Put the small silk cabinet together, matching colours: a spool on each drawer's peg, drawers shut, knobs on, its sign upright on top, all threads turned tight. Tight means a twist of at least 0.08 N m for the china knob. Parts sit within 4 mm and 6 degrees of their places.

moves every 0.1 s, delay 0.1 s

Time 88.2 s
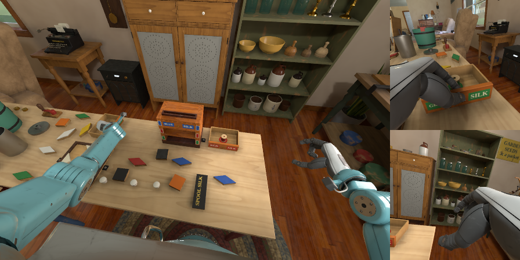C550 R591612320466574557548462579041t515508624i515585625m506543574e588604203 L386652387494577564598516489000t515465625i516446626m507456571e417594286

L500488500m500500497
L500476499t501482494i502518493m500500497
L506467490500502500500
L515464479500505500500t506484495i496518492m500500497e476511466
L526473465499508499500t509485495m500500497e475512457
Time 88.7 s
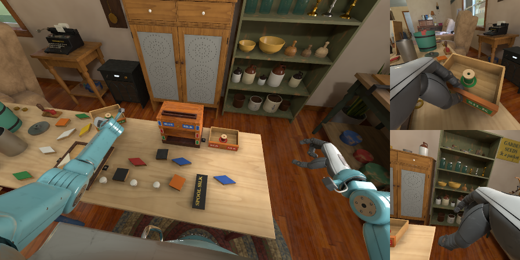C550 R591612320466574557548462579041t515508624i515585625m506543574e588604203 L388642384496577563598516487000t510462623i523447626m507456567e410598276

L534485456498510499500t511484495m500500497e478512452
L537492451498511498500i502517493m500499498e481509451
L538493450499512498500e483505453
L539493451498513498500t502481493m500499498e484500456
L541495453498515498500e485497460
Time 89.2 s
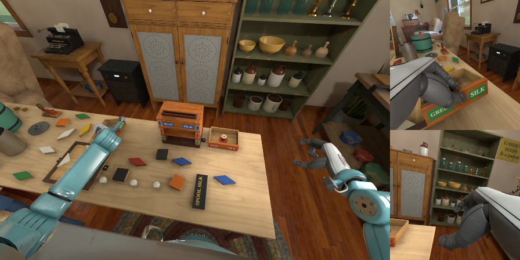C550 R591611320466574557548462579041t515508624i515585625m506543574e588604203 L407634360510579561594513469000t520465625i516446626m507455564e400601252

L543496455498516498500e486495465
L545497457497517498500t499482494e487493469
L546497459497519498500e488492474
L547498461497520497500e489491478
L549500462497521497500e490491483
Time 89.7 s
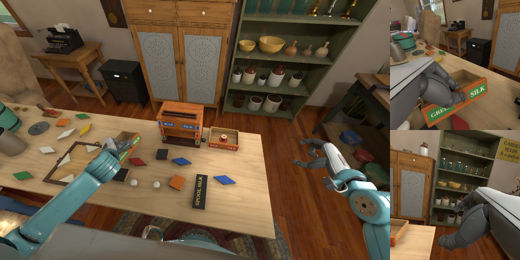C550 R591611320466574557548462579041t515508624i515585625m506543574e588604203 L430632337530581551580508441000t519465625i516445626m507455562e394598237

L550500465497522497500e491491490
L552502468496524497500t498482493i503519492e492493497
L554503472496525496500e494495506
L554507483496528496500
L551511495495529496500t501483494i493518492
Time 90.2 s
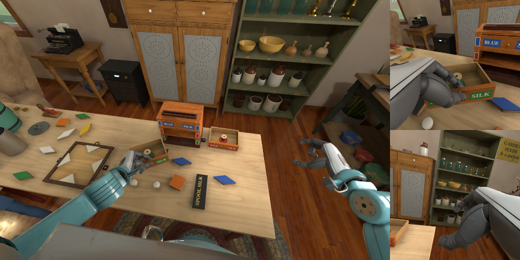C550 R591612320466574557548462579041t515508624i515585625m506543574e588604203 L458633319551581528549499413000t513462623i528449626m507455562e391595237

L543514513495527496500t506487496i491512494
L533514526496523496500i495513494
L520508530498514498500i501518492
L510503526500506499500
L504500515500502499500t505486495i496518492
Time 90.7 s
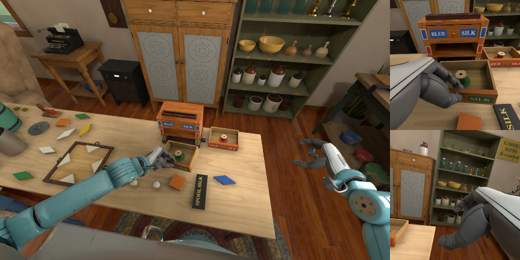C550 R591612320466574557548462579041t515508624i515585625m506543574e588604203 L477639326561579501513492401000t508460623i523448626m507455562e393595257

hold
hold
hold
L499498499t513485496i502515494
L499497496t513486497i502513495
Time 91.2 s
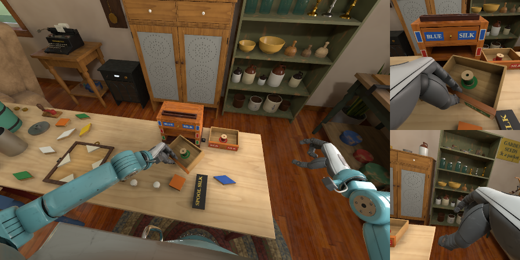C550 R591612320466574557548462579041t515508624i515585625m506543574e588604203 L477639329561579500512491401000t503462622i517449625m507455562e393595258

L499497493t513487497
L499497492t511488497i503514494
L499497494t508487496
L499497495t505487496
Li501514494
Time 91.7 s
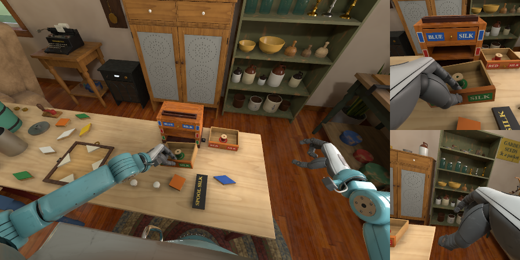C550 R591612320466574557548462579041t515508624i515585625m506543574e588604203 L477637326561579501512492401000t509463624i518446626m507455562e392595256

hold
Lt504489497i500514495
Lt504489497
hold
L501501502499497503500t503489497i502515494
